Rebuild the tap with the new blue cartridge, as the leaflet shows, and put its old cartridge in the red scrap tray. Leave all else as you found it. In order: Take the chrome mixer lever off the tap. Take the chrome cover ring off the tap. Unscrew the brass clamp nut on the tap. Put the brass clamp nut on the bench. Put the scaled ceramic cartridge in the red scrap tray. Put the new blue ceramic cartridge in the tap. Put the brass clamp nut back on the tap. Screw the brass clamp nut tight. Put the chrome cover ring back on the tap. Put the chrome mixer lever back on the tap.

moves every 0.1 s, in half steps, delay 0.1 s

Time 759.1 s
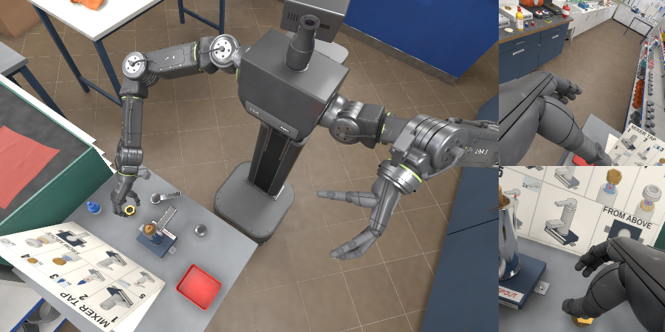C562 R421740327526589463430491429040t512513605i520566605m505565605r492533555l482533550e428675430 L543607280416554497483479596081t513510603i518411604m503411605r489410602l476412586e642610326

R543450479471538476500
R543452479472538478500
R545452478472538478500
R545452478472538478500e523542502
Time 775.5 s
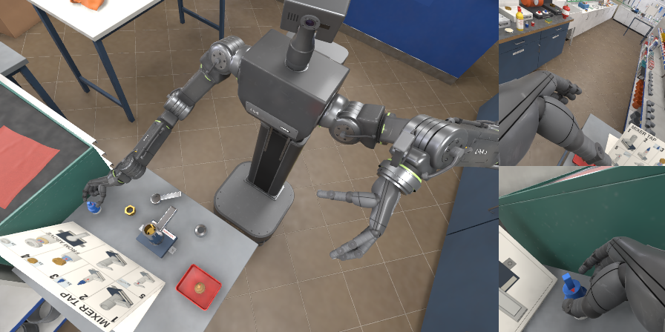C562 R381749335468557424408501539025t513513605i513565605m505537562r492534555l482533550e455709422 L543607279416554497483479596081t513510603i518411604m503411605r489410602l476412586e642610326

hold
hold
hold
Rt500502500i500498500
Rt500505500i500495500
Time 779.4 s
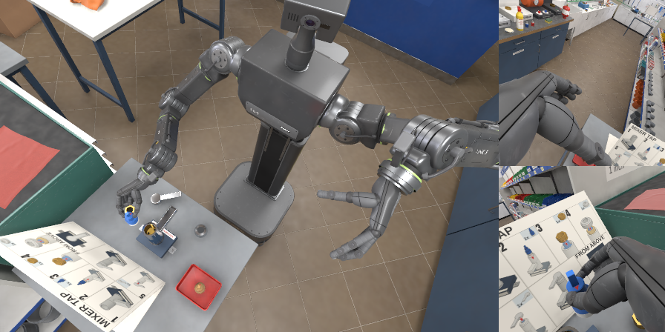C562 R434707310506558418400500493011t512523604i513554605m506538552r491536547l482535543e450706420 L543607279416554497483479596081t513510603i518411604m503411605r489410602l476412586e642610326

R557520475500474500500
R533534486497480499500
R515532495
R505520502500492500500
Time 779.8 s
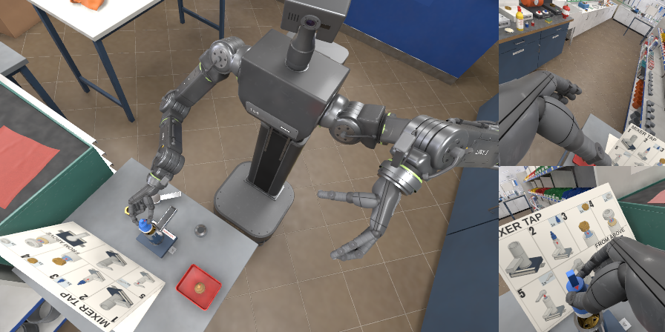C562 R440711307514557419401500483011t512523604i513554605m506538552r491536547l482535543e451707420 L543607279416554497483479596081t513510603i518411604m503411605r489410602l476412586e642610326

R502508504500496500500
hold
hold
hold
R499504503499496498500
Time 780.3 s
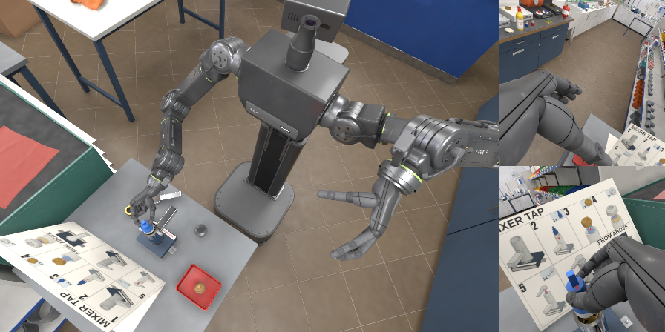C562 R441712308515557419402500481011t512523604i513554605m506538552r491536547l482535543e451707421 L543607279416554497483479596081t513510603i518411604m503411605r489410602l476412586e642610326

R499512503501492497500
R499516503
R499520503
R499524503
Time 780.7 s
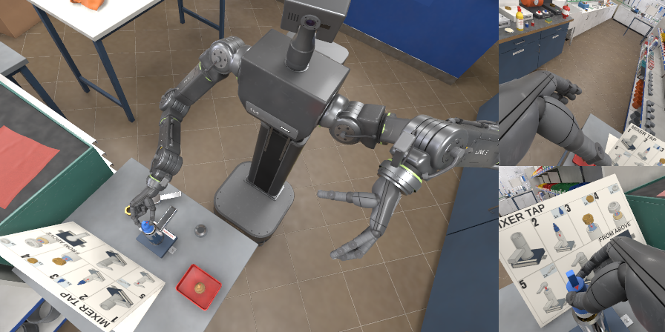C562 R440715308519557420402501478011t512523604i513554605m506538552r491536547l482535543e451707422 L543607279416554497483479596081t513510603i518411604m503411605r489410602l476412586e642610326

R499530503
R501538502
R501544502
R501542502
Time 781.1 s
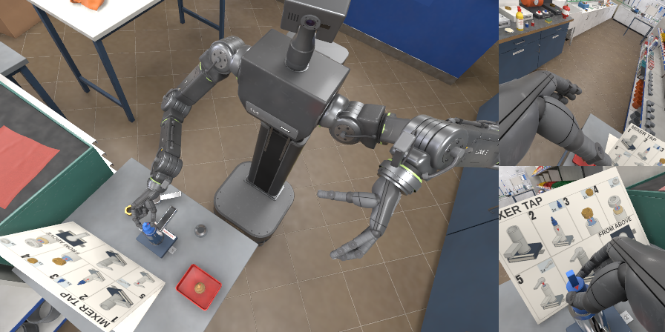C562 R440721307519557420402501478011t512523604i513554605m506538552r491536547l482535543e453708422 L543607279416554497483479596081t513510603i518411604m503411605r489410602l476412586e642610326

R499536503
R501526502
R500522504e501502502
hold
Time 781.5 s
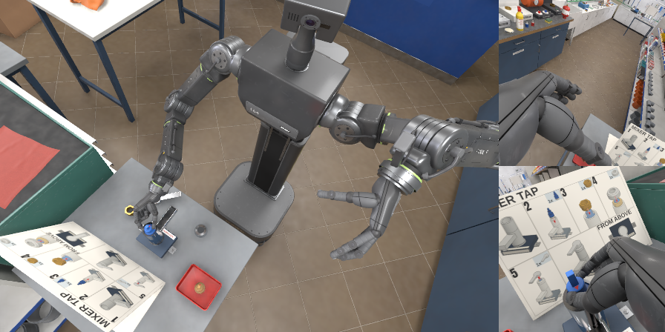C562 R440725307519557420402502478011t512522604i513554605m506538552r491536547l482535543e455709423 L543607279416554497483479596081t513510603i518411604m503411605r489410602l476412586e642610326

hold
hold
hold
hold
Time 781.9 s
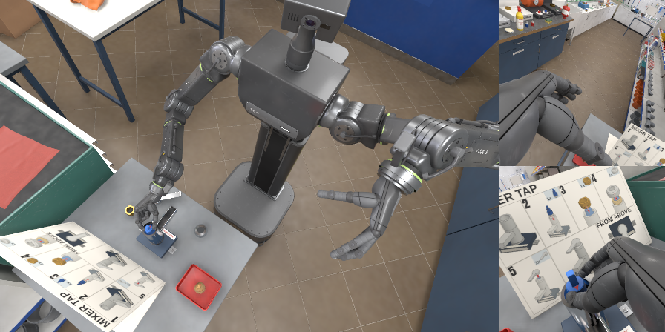C562 R440726308519557420402501478014t513520605i513555605m506538552r491536547l482535543e454709423 L543607279416554497483479596081t513510603i518411604m503411605r489410602l476412586e642610326

Rt501507498i501493498
Rt499500500i500499500
Rt500499500i500501500
Rt500499500i500502500
Rt500498500i500502500
Rt500498500i500503500
Rt500492500i500509500m500499504r500500502l500498502
Rt500489500i500513500m500498506r500499503l500499502
Rt500491500i500510500m500499507r500498506l501498504
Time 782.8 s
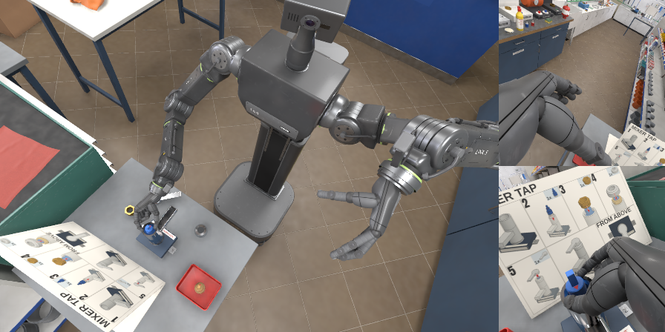C562 R440726308519558420402501478024t513513605i513564606m506536556r491535549l481534544e454709423 L543607279416554497483479596081t513510603i518411604m503411605r489410602l476412586e642610326

Rm500500505r500500504l500500503
Rt500499500m500501504r500500502l500500502
Rr500500502l500500501
R501490502r500499503l500500501
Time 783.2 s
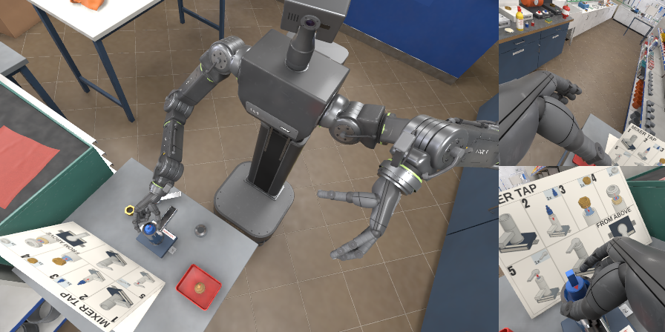C562 R440726308519557420402501478031t512509605i513569605m506537562r491534553l481534547e454709423 L543607279416554497483479596081t513510603i518411604m503411605r489410602l476412586e642610326

R501470502
R499446503501496502500l501500501
R498426501505490506500
R493424503512482512500
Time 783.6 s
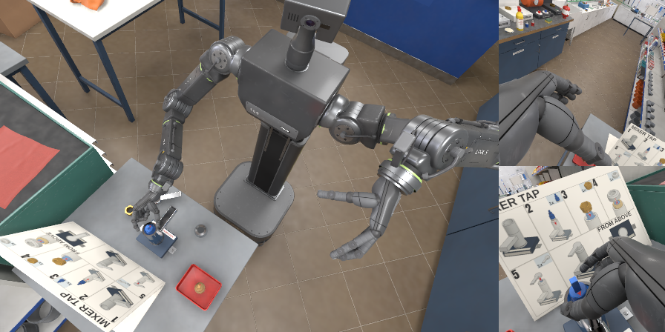C562 R440720308519558421403501477031t512509605i513569605m506537562r491533555l482533549e452707423 L543607279416554497483479596081t513510603i518411604m503411605r489410602l476412586e642610326

R488434508519474515500l500500501
R482454513523466520500
R475478521526464521500e434430514
R467506527527462523500e440430522
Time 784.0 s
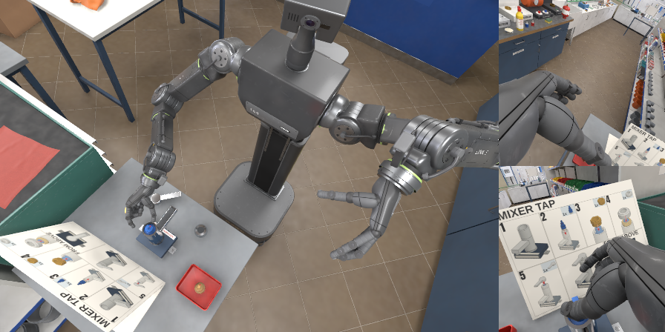C562 R438712310525570433409494460031t512509605i513569605m506537562r491533555l482533549e442699423 L543607279416554497483479596081t513510603i518411604m503411605r489410602l476412586e642610326

R459530535527462523500
R452550539527462523500
R449560542527462523500
R448564543527464523500
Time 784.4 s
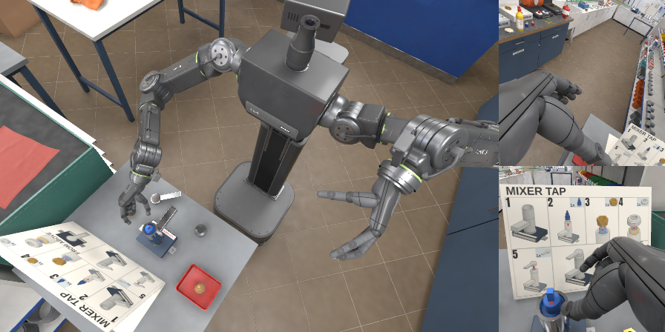C562 R432719315528580447418491443031t512509605i513569605m506537562r491533555l482533550e435690427 L543607280416554497483479596081t513510603i518411604m503411605r489410602l476412586e642610326

R448566543527464523500
R448566543527464523500
R449568542527464523500
R449568542527464523500
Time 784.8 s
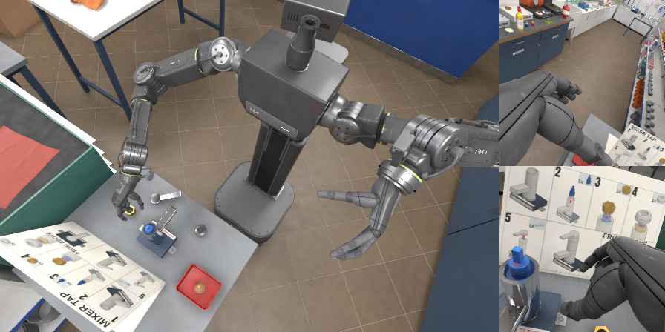C562 R424730321526590465432491427031t512509605i513569605m506537562r491533555l482533550e432684429 L543607280416554497483479596081t513510603i518411604m503411605r489410602l476412586e642610326

R451568541527462523500
R451568541527462523500
R450566540527464523500
R456562537524466522500
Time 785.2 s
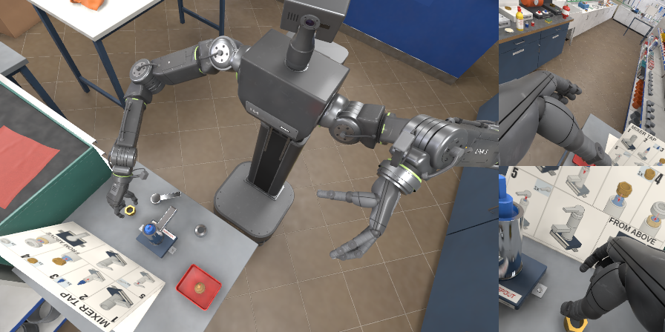C562 R416741328520596483449495414031t512509605i513569605m506537562r491533555l482533550e430681428 L543607280416554497483479596081t513510603i518411604m503411605r489410602l476412586e642610326

R462552532520472519500
R474538524515478513500
hold
R493510508504494505500
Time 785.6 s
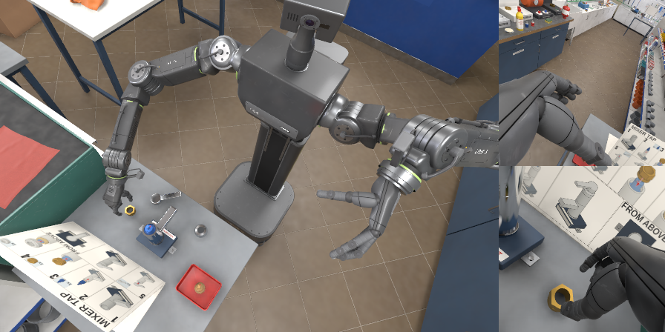C562 R411748332514599494461500408031t512509605i513569605m506537562r491533555l482533550e430681425 L543607280416554497483479596081t513510603i518411604m503411605r489410602l476412586e642610326

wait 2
R501498502
hold
Rt500499500i500501500m500500501
Rt500495500i502506500m499500510
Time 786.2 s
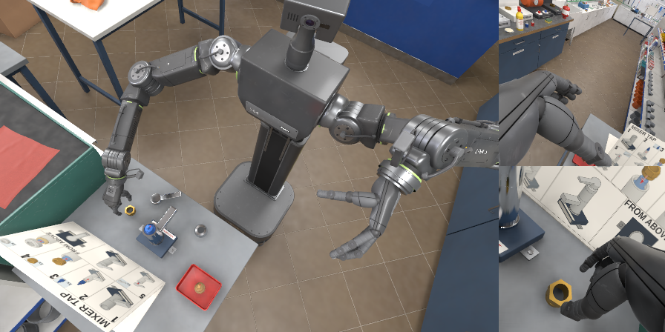C562 R410749333513599495461500408032t512509605i513570605m506537563r491533555l482533550e430681425 L543607280416554497483479596081t513510603i518411604m503411605r489410602l476412586e642610326

Rt500488500i504513500m498508527
Rt500484499i505514500m499532539
Rt500485498i506513498m500551530
Rm502542514
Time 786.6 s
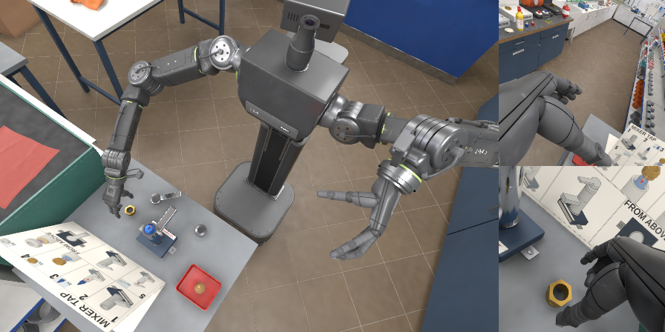C562 R410749333513599495461500408077t512492604i519587605m504575605r491533555l482533550e430681425 L543607280416554497483479596081t513510603i518411604m503411605r489410602l476412586e642610326

Ri502504499m502524502
hold
Rm500503500
hold
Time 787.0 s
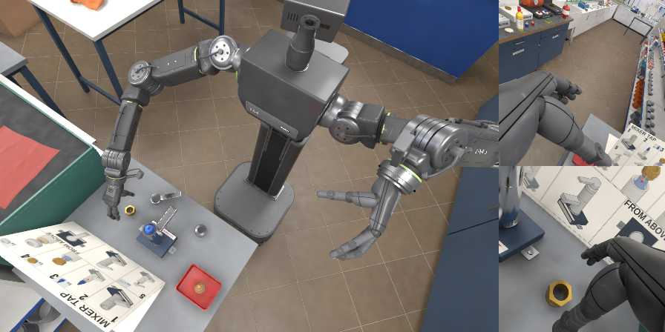C562 R410749333513599495461500408080t512489603i520589604m505590605r491533555l482533550e430681425 L543607280416554497483479596081t513510603i518411604m503411605r489410602l476412586e642610326

R503504501t500509501i500496501m500496499l501499501
R504516500t500515502i500491501m500491500
R505532502t500516501i500487501m500488500
R507542501t500512500i500488500m500487500
R507548501500502500500t500504500i500490500m500489500
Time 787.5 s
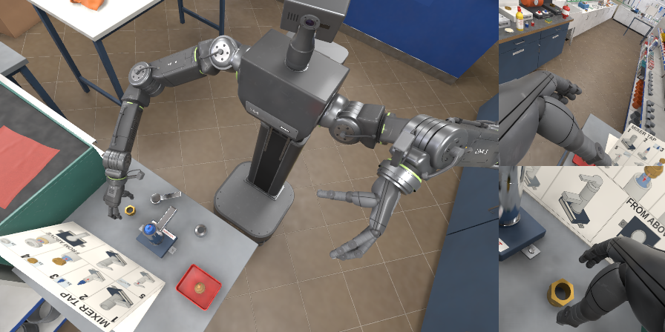C562 R411752333513599495461500408057t512506605i520576606m505577605r491533556l482533550e431682424 L543607280416554497483479596081t513510603i518411604m503411605r489410602l476412586e642610326

R507544501t500503500i500496500m500495500
R506534499t500504500i499500500m500499500
R504520500t500509500i500499500m500499500r500501499l500500499
R503510501t500501500i500498500m500498500r500501500
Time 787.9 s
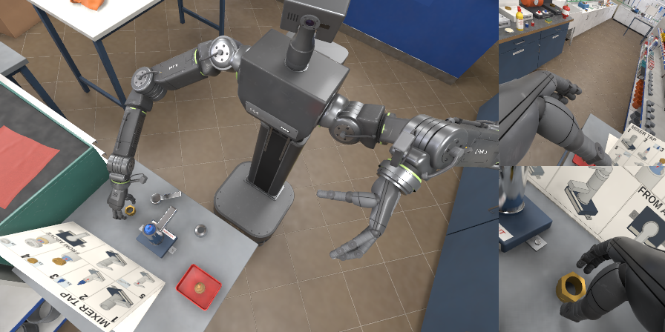C562 R412758332513599495461500408048t512511605i519572606m505572605r491534555l482533550e432685422 L543607280416554497483479596081t513510603i518411604m503411605r489410602l476412586e642610326

Rt500498500
hold
Rl500500501
hold
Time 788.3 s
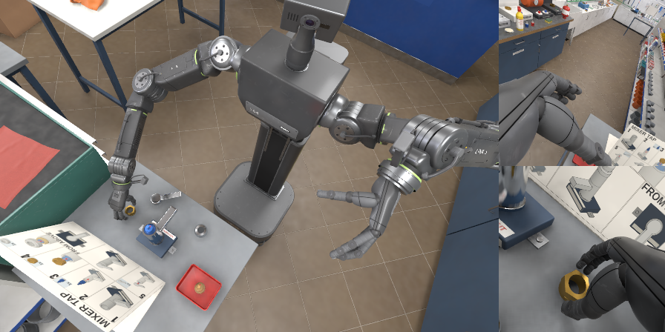C562 R412759332513599495460500408047t512510605i520570606m505570605r491534556l482533550e432686422 L543607280416554497483479596081t513510603i518411604m503411605r489410602l476412586e642610326

Rt500504500i500497500m500496500
Rt500505500i500496500m500495500
Ri500495500m500495500r500499500
Rt500504500i500495500m500495500
Rt500504500i500495500m500495500
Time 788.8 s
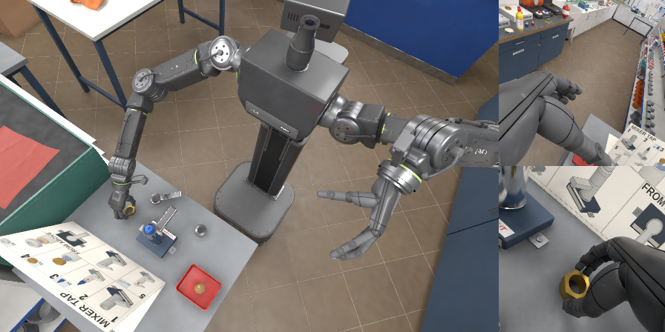C562 R412759332513599495460500408035t512515605i520564606m505563605r491534556l482533550e432686422 L543607280416554497483479596081t513510603i518411604m503411605r489410602l476412586e642610326

Rt500504500i500494500m500495500
Rt500504500i500494500m500495500
Rt500499500i500497500m500499500
Rt501507499i500497499m500497499r500500499l500500499
